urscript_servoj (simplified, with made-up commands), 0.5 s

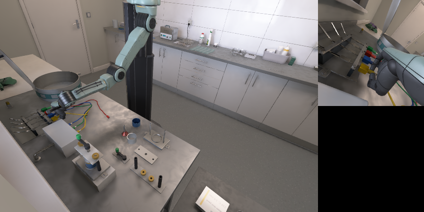R joints 58 40 49 -46 -89 96, 296 -643 38, -9 -14 -99, -88 -45 15, 0, tips 18 44 127, 25 68 130, 8 54 76, -13 52 68. Torso joints 703. Base. Camera 1231 -344 745, -74 32 -59, 35 94 7
servoj([1.0121, 0.7048, 0.8637, -0.7988, -1.5594, 1.6811])
rq_move(255)
set_thumb([0.018, 0.044, 0.127])
set_index([0.025, 0.068, 0.130])
set_middle([0.008, 0.054, 0.076])
set_ring([-0.013, 0.052, 0.068])
set_torso([0.703])
set_base([0.000, 0.000, 0.0000])

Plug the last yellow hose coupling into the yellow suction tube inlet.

servoj([1.0110, 0.6870, 0.8941, -0.7993, -1.5654, 1.6723])
rq_move(254)
set_thumb([0.018, 0.043, 0.127])
set_base([0.000, 0.000, 0.0002])
